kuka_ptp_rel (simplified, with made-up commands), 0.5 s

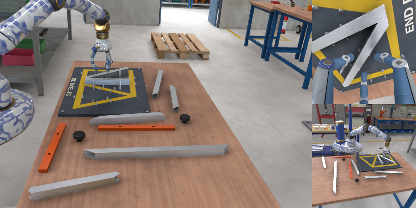R joints 8 51 15 66 -13 63 -70, 656 2 73, 3 0 -100, 22 98 1, 56, tips 0 -35 146, 31 18 146, -31 18 147. Torso joints 533. Base. Camera -504 -1075 604, 76 49 -42, 56 -82 6

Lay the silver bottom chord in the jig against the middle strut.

PTP_REL {A1 5.93, A2 -13.24, A3 -5.54, A4 16.81, A5 8.24, A6 -9.68, A7 22.19}
